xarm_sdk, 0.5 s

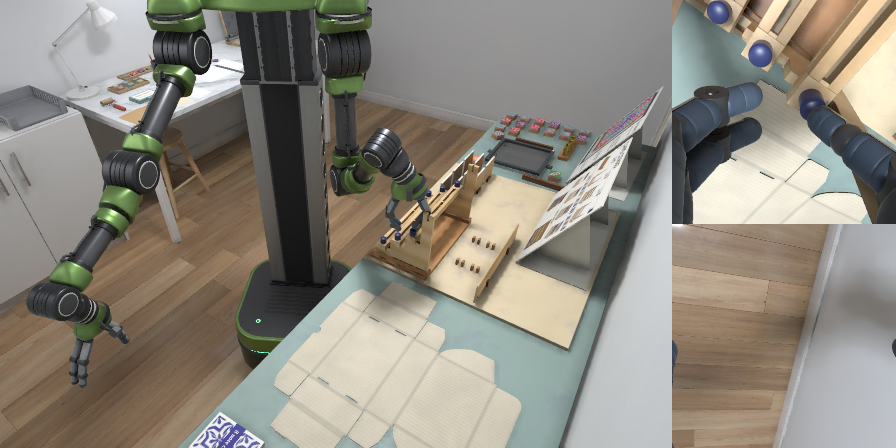R 691 -326 -9, 19 -3 -98, 96 -22 19, 126, tips 0 -75 146, 12 74 147, -12 74 147. L 339 405 178, 0 2 -100, -1 100 2, 27, tips 0 23 145, 12 -21 147, -12 -20 146. Base. Camera 1291 338 914, -78 -10 -61, -11 99 -3
right.set_servo_cartesian([690.8, -325.8, -8.9, 169.1, -0.5, 77.1])
right.set_gripper_position(850)
right.move_thumb(0.0, -74.9, 145.6)
right.move_index(11.5, 73.6, 146.7)
right.move_middle(-11.5, 73.6, 146.7)
left.set_servo_cartesian([338.8, 405.0, 177.9, 179.1, 0.0, -179.6])
left.set_gripper_position(179)
left.move_thumb(0.0, 22.9, 145.2)
left.move_index(11.5, -21.1, 146.9)
left.move_middle(-11.5, -20.4, 146.3)
base.move(0.0, 0.0, 0.0)

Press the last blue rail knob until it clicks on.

right.set_servo_cartesian([690.6, -325.9, -8.8, 169.0, -0.5, 77.1])
left.set_servo_cartesian([338.8, 405.6, 162.9, 179.4, 0.1, -179.6])
left.move_thumb(0.0, 22.7, 145.2)
left.move_index(11.5, -21.5, 146.8)
left.move_middle(-11.5, -20.6, 146.2)
base.move(0.1, -0.1, 0.0)
